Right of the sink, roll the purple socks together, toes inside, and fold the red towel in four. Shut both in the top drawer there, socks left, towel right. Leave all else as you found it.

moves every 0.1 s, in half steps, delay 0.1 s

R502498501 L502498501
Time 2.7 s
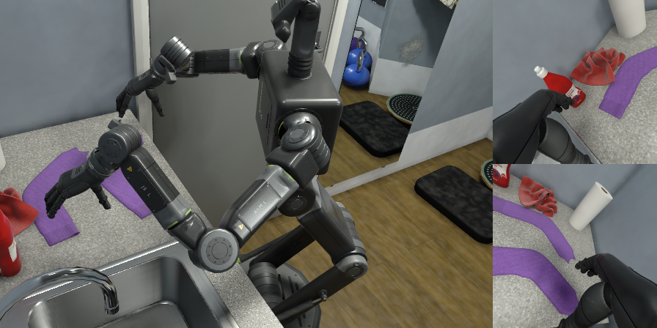C540 R441712556500600500401500487096t515488623i521606624m504606625r487607622l472604602e467706626 L422711455500600500599500513096t515512623i521394624m504394625r487393622l472396602e501709427

B498505503
B494517510
B489532519
L508498489 B485543526
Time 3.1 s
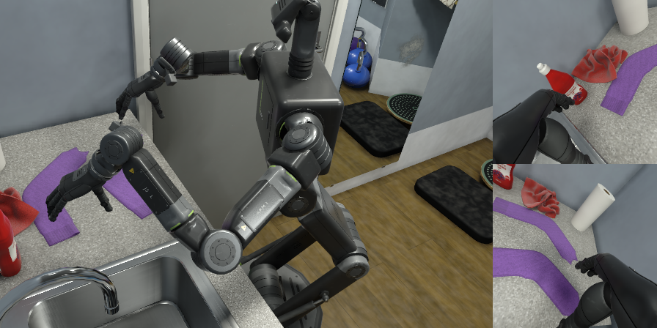C540 R442712552501600500401500486096t515488623i521606624m504606625r487607622l472604602e467706622 L425711451501600499599499514096t515512623i521394624m504394625r487393622l472396602e504709424

B483547529
B485542525
B489530518
B495513508
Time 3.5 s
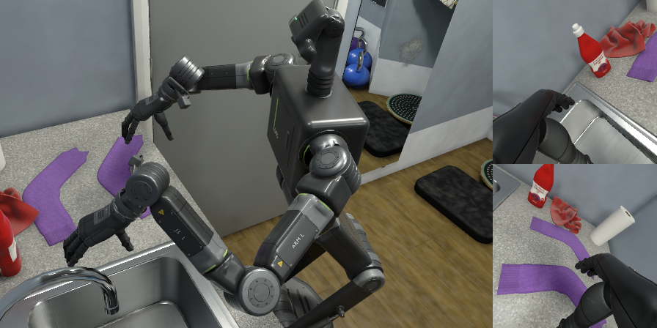C540 R452711523500600501402500478096t515488623i521606624m504606625r487607622l472604602e470706599 L443711421500600501598500522096t515512623i521394624m504394625r487393622l472396602e522709404

hold
hold
hold
hold
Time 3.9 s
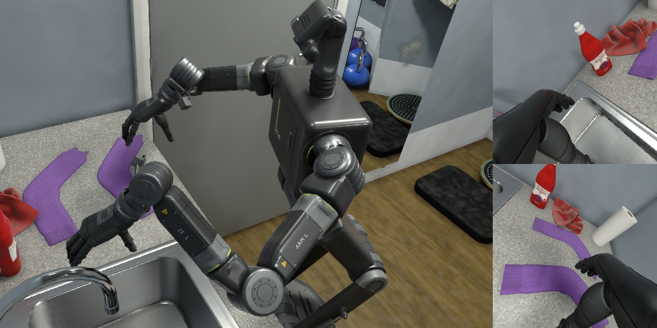C540 R451712525500600500403500478096t515488623i521606624m504606625r487607622l472604602e472706596 L443711423500600500597500522096t515512623i521394624m504394625r487393622l472396602e524709402

hold
hold
hold
hold
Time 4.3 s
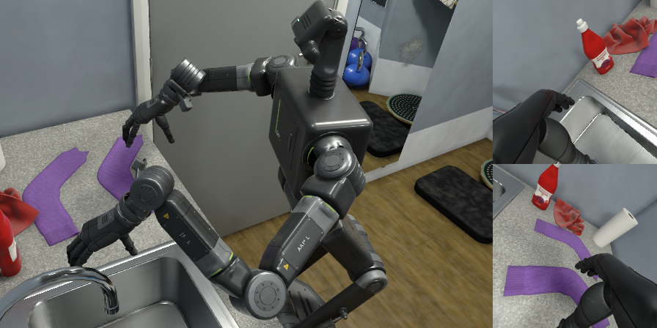C540 R452712523500600501403500477096t515488623i521606624m504606625r487607622l472604602e471706595 L444711420500600500597500523096t515512623i521394624m504394625r487393622l472396602e525709401

hold
hold
Le505490491
Le512468477
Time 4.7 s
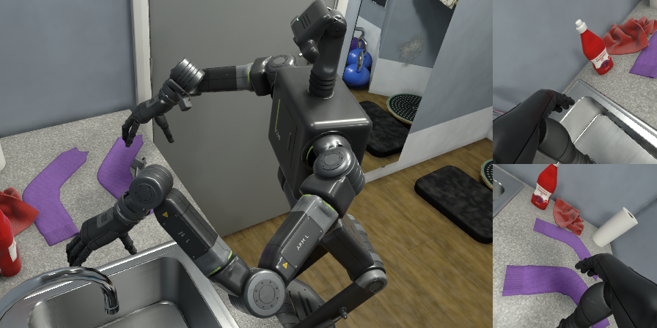C540 R452712523500600500403500477096t515488623i521606624m504606625r487607622l472604602e471706595 L443711421500600500597500523096t515512623i521394624m504394625r487393622l472396602e525709401

Le520454468
Le523450467
Le521450470
Le519448474
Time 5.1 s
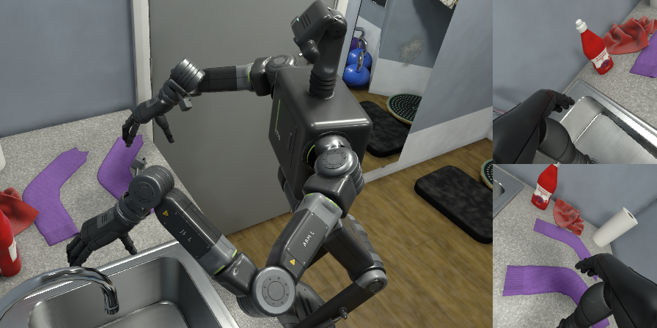C540 R452712523500600500403500477096t515488623i521606624m504606625r487607622l472604602e471706595 L444711421500600500597500523096t515512623i521394624m504394625r487393622l472396602e528702396

Le520446476
Le514448483
Le512450486
Le510464490
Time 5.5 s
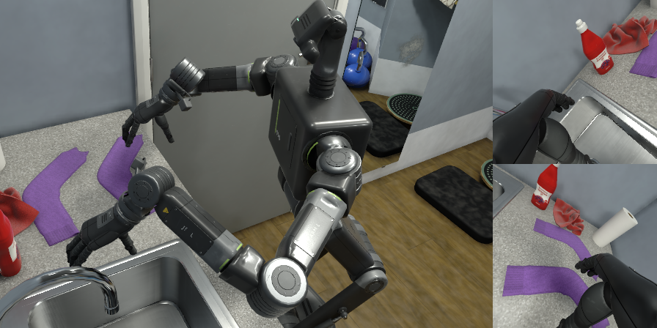C540 R452712523500600500403500477096t515488623i521606624m504606625r487607622l472604602e471706595 L444711421500600500597500523096t515512623i521394624m504394625r487393622l472396602e532691391

hold
hold
hold
R502500501 L502500501
R502512501e499510502 L502512501e494532503
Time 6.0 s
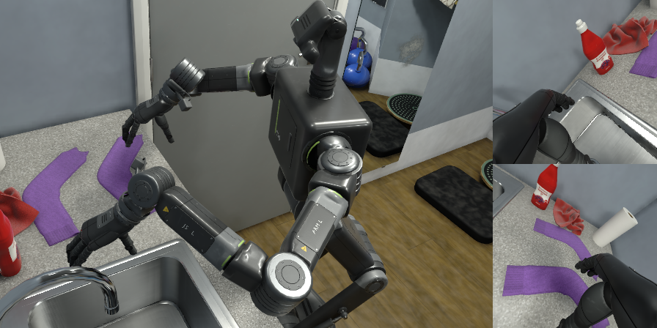C540 R452712523500600500403500477096t515488623i521606624m504606625r487607622l472604602e471706595 L443711421500600500597500523096t515512623i521394624m504394625r487393622l472396602e533686389

R502530501e495526502 L502530501e487564507
R501546503e492542502 L501548503e484588509
R499554502e491546504 L501554503e484592509
R501556503e492546507 L501556503500500500500e486590508
